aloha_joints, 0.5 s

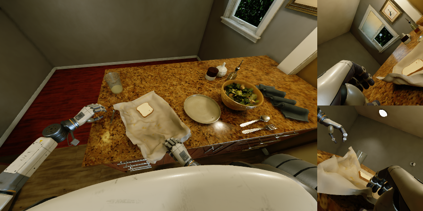R joints -50 9 -9 121 -64 18 66, 283 -85 968, 55 41 -73, 70 27 67, 41, tips 15 19 125, 21 75 125, 4 75 125, -13 76 122, -28 78 109. L joints -1 55 -17 97 -41 31 82, 524 273 1046, 50 -46 -74, -46 58 -67, 31, tips 15 -24 124, 21 -70 125, 4 -70 125, -13 -69 122, -28 -72 109. Torso joints 894. Base. Head -9 53. Camera 123 -11 1597, 59 -10 -80, -16 -99 0
[-0.022, 0.957, -0.291, 1.688, -0.710, 0.540, 1.439, 0.32, 0.015, -0.024, 0.124, 0.021, -0.070, 0.125, 0.004, -0.070, 0.125, -0.013, -0.069, 0.122, -0.028, -0.072, 0.109, -0.877, 0.160, -0.164, 2.118, -1.113, 0.314, 1.156, 0.43, 0.015, 0.019, 0.125, 0.021, 0.075, 0.125, 0.004, 0.075, 0.125, -0.013, 0.076, 0.122, -0.028, 0.078, 0.109, 0.894, 0.000, 0.000, 0.000, -0.159, 0.926]

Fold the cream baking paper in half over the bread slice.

[-0.020, 0.959, -0.293, 1.692, -0.711, 0.536, 1.442, 0.33, 0.015, -0.023, 0.124, 0.021, -0.070, 0.125, 0.004, -0.070, 0.125, -0.013, -0.070, 0.122, -0.028, -0.072, 0.109, -0.975, 0.388, -0.139, 2.228, -1.016, 0.291, 1.219, 0.48, 0.015, 0.016, 0.125, 0.021, 0.077, 0.125, 0.004, 0.078, 0.125, -0.013, 0.078, 0.122, -0.028, 0.080, 0.109, 0.893, 0.000, 0.000, 0.000, -0.161, 0.926]
